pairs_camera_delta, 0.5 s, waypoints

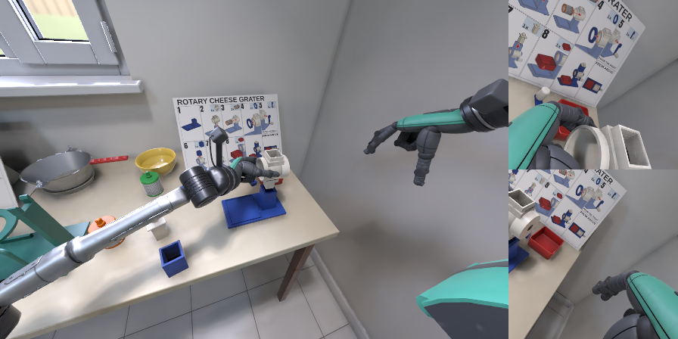R 307 -15 384, -6 78 62, -34 -60 73, 96, tips 15 -12 123, 23 106 124, 6 106 125, -10 40 66, -22 39 60. L 42 -2 494, 92 8 38, 33 36 -87, 59, tips 14 -11 125, 23 -86 126, 5 -85 125, -10 -42 56, -22 -42 51. Base. Camera 471, 6 -78 -62

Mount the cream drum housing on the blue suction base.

R: position x=+0 y=+0 z=+0 thumb thumb_x=+0 thumb_y=+0 thumb_z=+0 index index_x=+0 index_y=+0 index_z=+0 middle middle_x=+0 middle_y=+0 middle_z=+0 ring ring_x=+0 ring_y=+0 ring_z=+0 little little_x=+0 little_y=+0 little_z=+0 | L: position x=+0 y=+11 z=+9 rotation rx=+1.3 ry=+1.0 rz=-1.1 grip=-15 thumb thumb_x=+5 thumb_y=-52 thumb_z=-18 index index_x=-2 index_y=+29 index_z=-5 middle middle_x=+0 middle_y=+28 middle_z=-8 ring ring_x=+0 ring_y=+0 ring_z=+0 little little_x=+1 little_y=+1 little_z=+0
